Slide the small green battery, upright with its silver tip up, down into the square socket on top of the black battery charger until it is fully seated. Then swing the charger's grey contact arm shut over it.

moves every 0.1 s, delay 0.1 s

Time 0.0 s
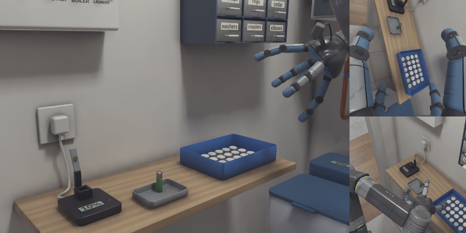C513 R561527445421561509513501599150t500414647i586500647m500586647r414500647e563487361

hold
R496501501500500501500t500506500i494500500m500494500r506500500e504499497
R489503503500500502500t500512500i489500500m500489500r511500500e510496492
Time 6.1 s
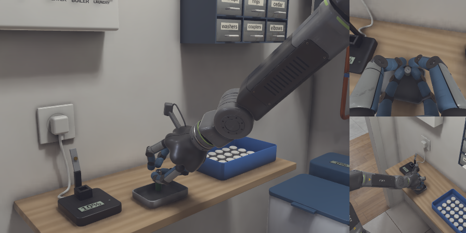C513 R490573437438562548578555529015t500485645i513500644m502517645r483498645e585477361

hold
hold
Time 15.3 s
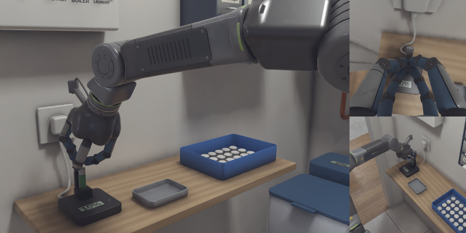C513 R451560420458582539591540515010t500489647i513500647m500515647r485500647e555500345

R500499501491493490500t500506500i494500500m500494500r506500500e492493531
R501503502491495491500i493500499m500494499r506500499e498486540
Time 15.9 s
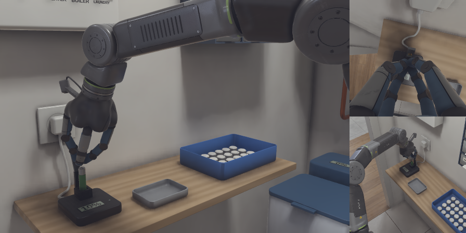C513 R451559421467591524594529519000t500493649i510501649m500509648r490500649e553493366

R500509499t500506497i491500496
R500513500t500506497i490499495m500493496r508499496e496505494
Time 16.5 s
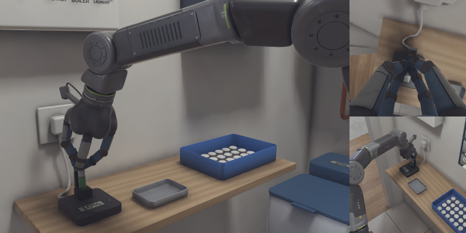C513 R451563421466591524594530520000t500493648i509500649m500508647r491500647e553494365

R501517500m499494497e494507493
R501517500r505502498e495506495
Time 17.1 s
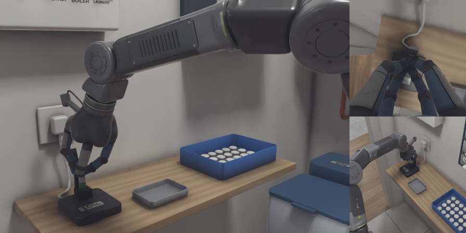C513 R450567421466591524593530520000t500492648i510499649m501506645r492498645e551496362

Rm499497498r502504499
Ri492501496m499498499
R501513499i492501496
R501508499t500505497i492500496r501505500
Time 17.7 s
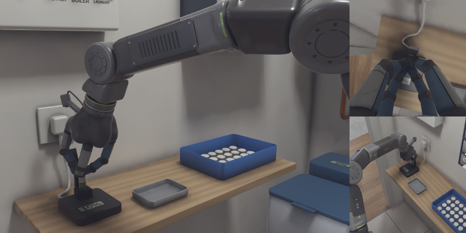C513 R451567421466591524593530520000t500491647i510499648m501506644r492498644e551496362

R502486498m499498499r501505500
R502483498500504504500t500504498
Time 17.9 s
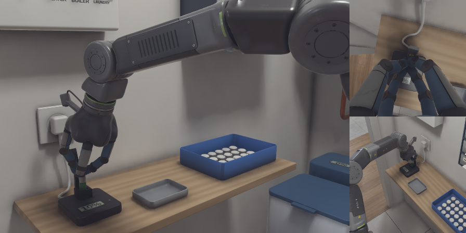C513 R451567420467591523594529520000t500491647i510499648m500507646r490500645e551496362

R502485498499510509500
R502491498498517514500t500500499i497499498m500499499r500502499e517489489
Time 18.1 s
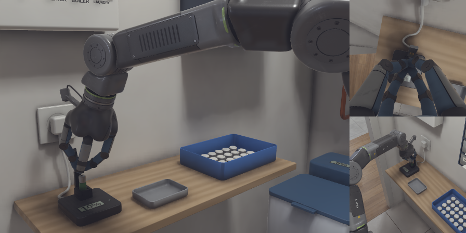C513 R451563420466591524594530518000t500492646i510500648m500508646r489501646e552495362

R502493498497521518500t500492500i506499499m500507500r493502500e519490485
R503495498496523520500t500485500i513500500m500513501r487502501e517495476
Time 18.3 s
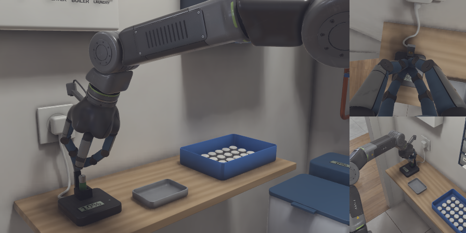C513 R451561420461588526592538509001t500492646i510500648m500508646r489501646e555493360

R503494498496523521500t500486500i513500500m500513501r487502501e512504466
R502495498497523521500t500492500i509500500r492500501e507513459
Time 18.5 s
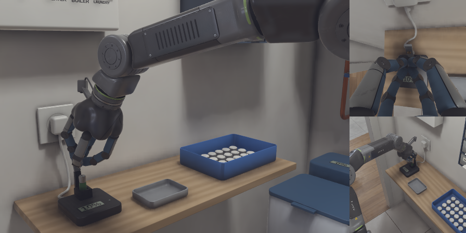C513 R452560419454583530587550495012t500485646i514499647m500513646r484503646e559492356

R502494498497523521500t500498500m500504500r498499500e504520456
R502494498497522519500t500501500i501500500m500501500e500527456
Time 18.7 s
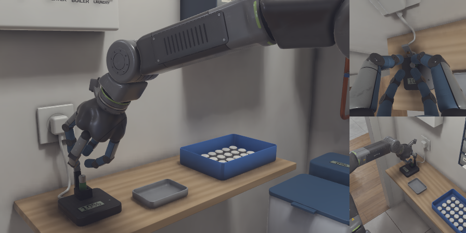C513 R452559419448578536577561481027t500477646i522499647m500521647r477503647e560493349

R502494498498520517500i499500500r501499500e498531459
R501497499498516513500m500499500r502499500e495533465
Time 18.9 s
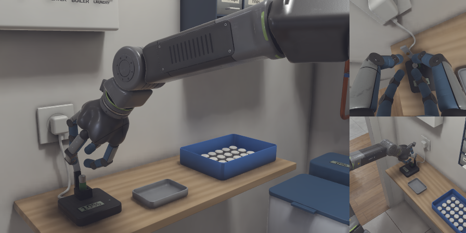C513 R452558419444571542565569469028t500477646i522499647m500522647r477502647e561498340

R500498499499511509500t500501500i499501500r502499500e493533471
R500499500500506505500i499501500e494524482
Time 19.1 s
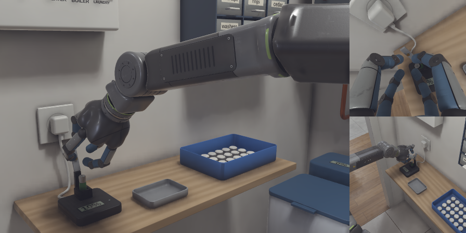C513 R452557419442567547554574461028t500478646i522499647m500522647r477502647e560504333

R500499499500502502500t500501500r501499500e497512491
hold
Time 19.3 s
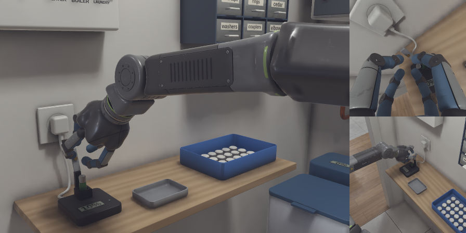C513 R452556419442565550549576458026t500479646i521500647m500521647r479501647e559509329

Ri499500500
Rt500501500m500499500r501499500
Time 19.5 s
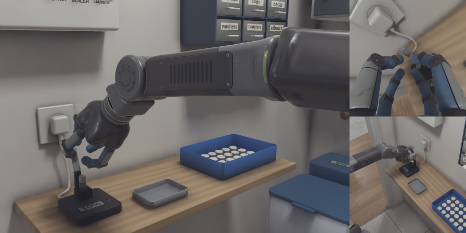C513 R452556419442564550549577458026t500479646i521500647m500521647r479501647e559510329

hold
Rt500505501i499500501m500499501r501500501
Rt500521499i499502504m500498503r502501503
Rt500538491i505503508m500506508r495502508
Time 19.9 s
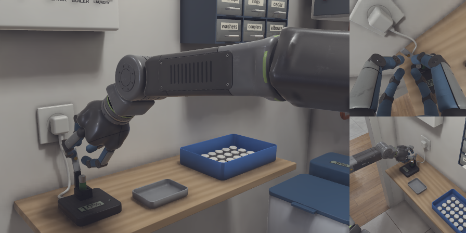C513 R452556419442564550549577458024t500481647i520500647m500520647r480500647e559510329

Rt500539486i503504507m499503508r497502508
Rt500530485i498503503m499498504r502502504
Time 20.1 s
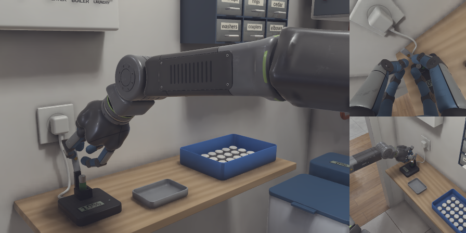C513 R452556419442564550549577458007t500499646i522502651m500521651r479501651e559510329

Rm499496501r505501500
Rt500505497i496500500m500498500r504501500
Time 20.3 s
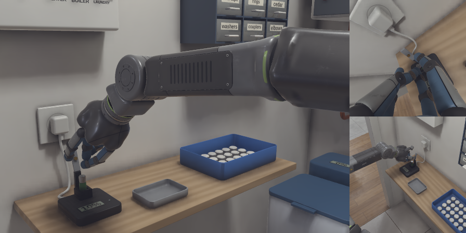C513 R452556419442564550549576458000t500520637i524504655m499527656r475502656e559510329

Rt500502499i497500499m500493497r502500498
Rt500497501i495498489m500489487r505499489
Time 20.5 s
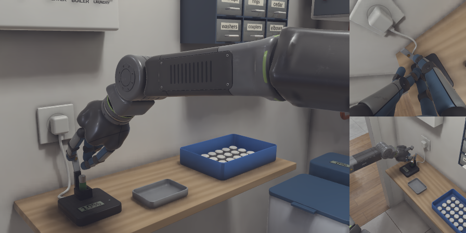C513 R452556419442564550549576458000t500522637i521504655m499528656r479503655e559510329

Rt500486507i494497471m501490469r506498471
Rt500481509i505496458m501497459r495497458
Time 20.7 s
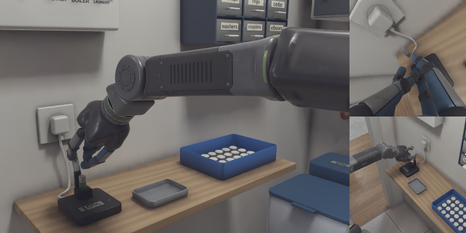C513 R452556419442564550549576458000t500522636i517504653m499525654r483503652e559510329

Rt500479510i511497466m501498462r490498466
Rt500478511m501494473
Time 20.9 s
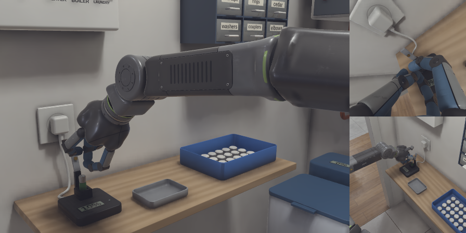C513 R452556419442564550549576458000t500522634i512501629m499530640r488501628e559510329

Rt500488505i504500493m500500487r496500493
Ri502500497m500501495r497500497
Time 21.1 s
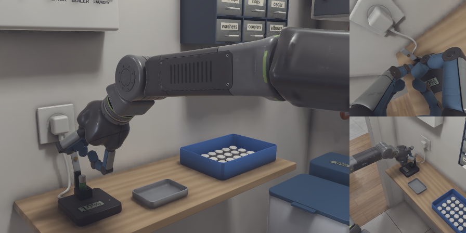C513 R452556419442564550549576458003t500504644i521500611m500523614r480500611e559510329

Rt500498501
R496497504m500500498e495504501
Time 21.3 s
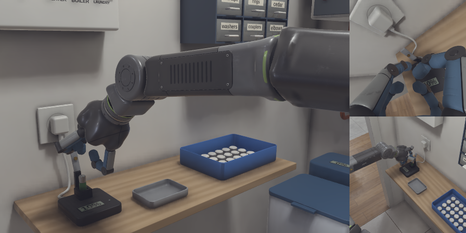C513 R452556419442564550549576458009t500500646i522500609m500524610r478500609e559510329

R492493509e489509503
R486490516t500501500m500499499e482510509
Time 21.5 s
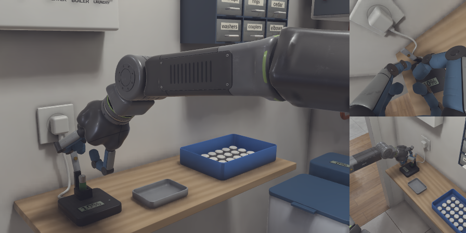C513 R452556419442564550549577458009t500499646i523500608m500524609r477500608e558510329

R482488521
R480493524m500499500
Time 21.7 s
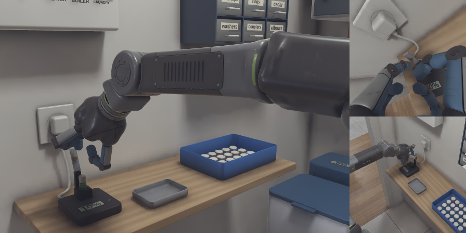C513 R450554422442564550549576458009t500499646i523500608m500524608r477500608e555512330

R481501522
R487513515
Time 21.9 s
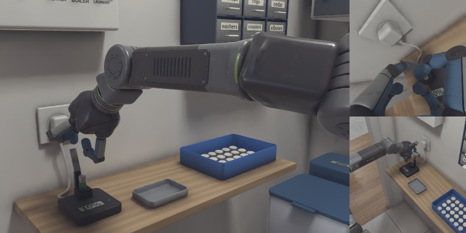C513 R446552426442565550549576458007t500500646i523500608m500523608r477500608e551513334

R494520507
R503520497
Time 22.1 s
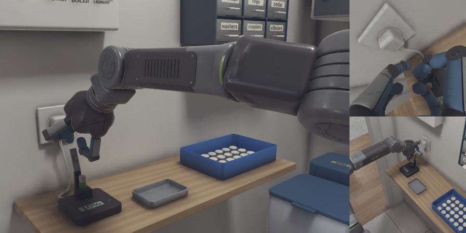C513 R443554430442565550549576458007t500500646i523500608m500523608r477500608e548514337

R509514489
R514506483
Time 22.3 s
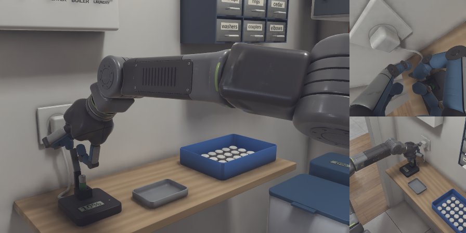C513 R443558430442565550549576458007t500500646i523500608m500523608r477500608e547515337

R516500481
R517500481
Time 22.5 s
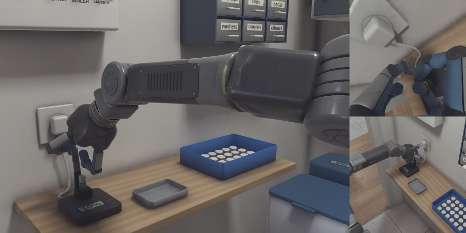C513 R445560427442564550549576458007t500500646i523500608m500523608r477500608e550514334

R516504481
R514510484
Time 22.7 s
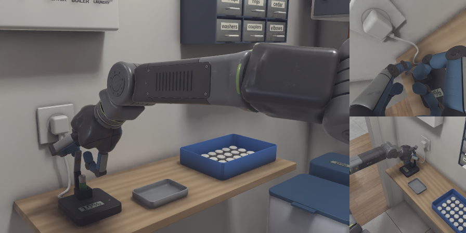C513 R449559423442564550549577458007t500500646i523500608m500523608r477500608e553514331

R511512487
R507513492
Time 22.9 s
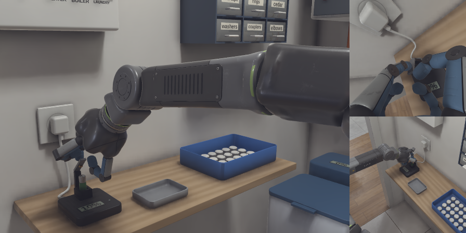C513 R451561420442564550549577458007t500500646i523500608m500523608r477500608e556513328

R504512494
R503510497
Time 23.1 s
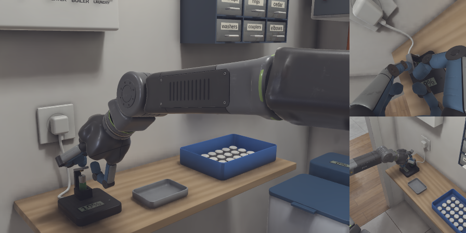C513 R453563418442564550549577458007t500500646i523500608m500523608r477500608e558514326

R502509498
R501507499
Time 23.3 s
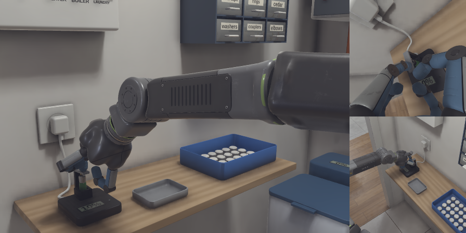C513 R454565417442564550549577458007t500500646i523500608m500523608r477500608e558514326

Rt500501500
Rt500502500
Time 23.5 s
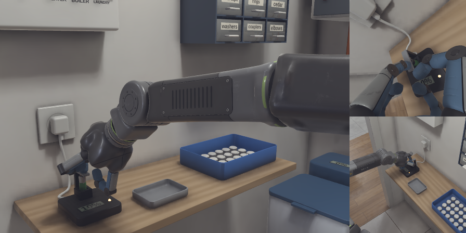C513 R454566417442564550548577458008t500499647i523500608m500523608r477500608e558514326

hold
Rt500503499
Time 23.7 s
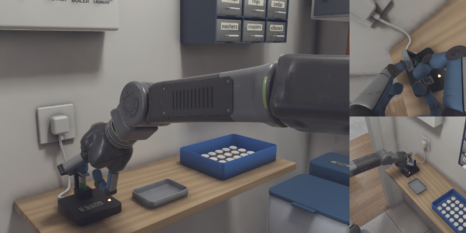C513 R454566417442564550548577458009t500498648i523500608m500523608r477500608e558514326

hold
R499497500t500503498
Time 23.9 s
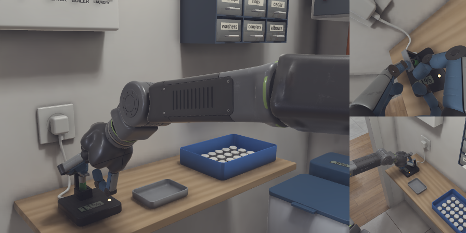C513 R454566417442564550548577458009t500499648i523500608m500523608r477500608e558514326

R500490500
R502478497t500503498
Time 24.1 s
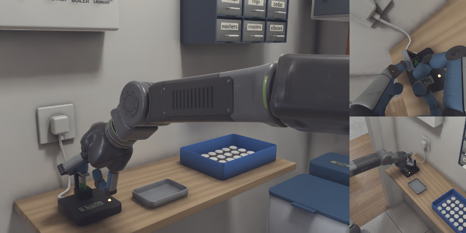C513 R454566417442564550549577458008t500499648i523500608m500523608r477500608e558514326

R506468493t500501500
R510462488t500499500
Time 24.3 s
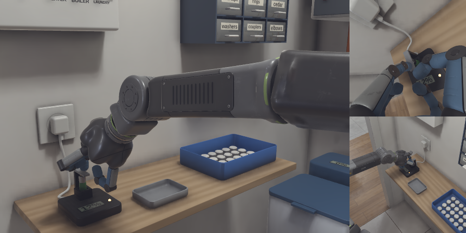C513 R454563417442564550549576458006t500501646i523500608m500523608r477500608e559514325

R513461485t500499501e515502486
R512467487e510508486
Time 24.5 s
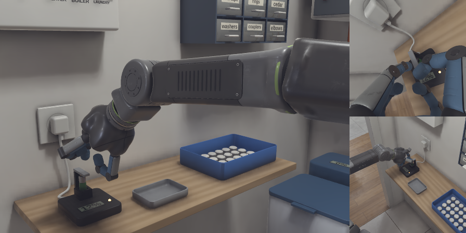C513 R456556415442564550549577458006t500501646i523500608m500523608r477500608e562513324

R509476490e505511488
R505487495
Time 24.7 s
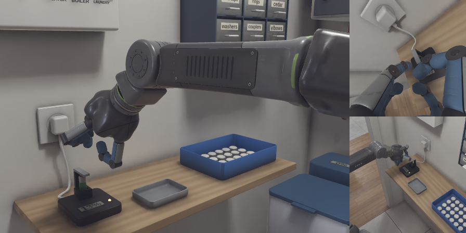C513 R458549412442564550549577458007t500500647i523500608m500523608r477500608e564514321

hold
R500499499
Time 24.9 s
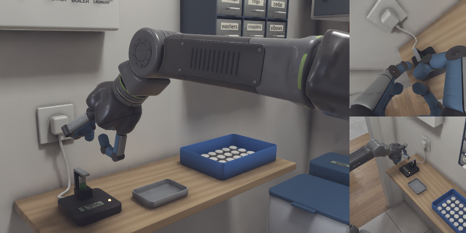C513 R460546411442564550549577458007t500500647i523500608m500523608r477500608e565515320

hold
hold
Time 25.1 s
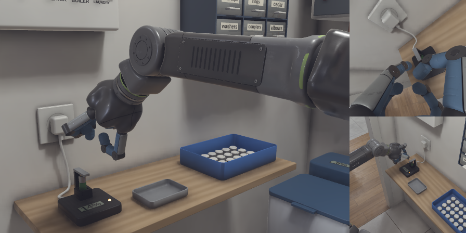C513 R460546411442564550549576458007t500500647i523500608m500523608r477500608e565515320

hold
hold
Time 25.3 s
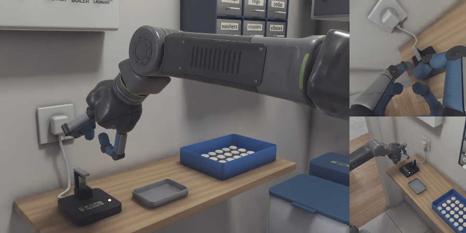C513 R460546410442564550549576458007t500500647i523500608m500523608r477500608e565515320

hold
hold
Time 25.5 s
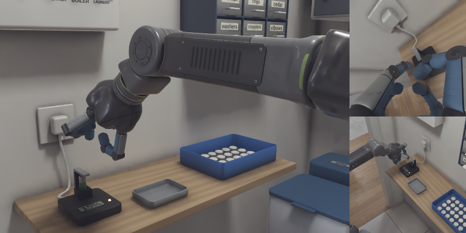C513 R460546410442564550549576458007t500500647i523500608m500523608r477500608e565515320

hold
hold
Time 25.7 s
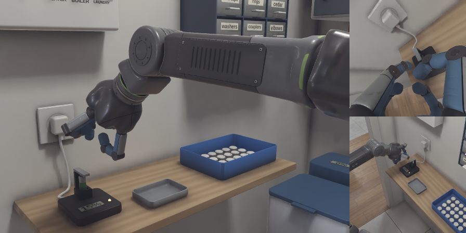C513 R460546410442564550549576458007t500500647i523500608m500523608r477500608e565515320

hold
hold
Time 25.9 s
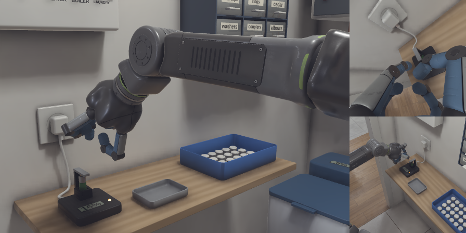C513 R460546411442564550549576458007t500500647i523500608m500523608r477500608e565515320

hold
hold
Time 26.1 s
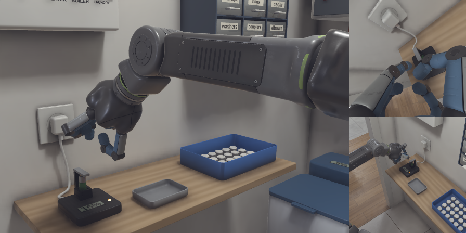C513 R460546411442564550549576458007t500500647i523500608m500523608r477500608e565515320

hold
hold
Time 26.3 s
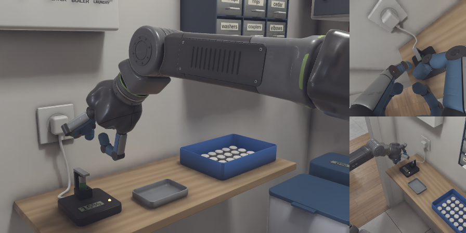C513 R460546411442564550549576458007t500500647i523500608m500523608r477500608e565515320

hold
hold
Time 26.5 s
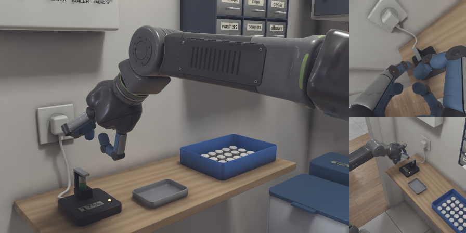C513 R460546411442564550549576458007t500500647i523500608m500523608r477500608e565515320

done
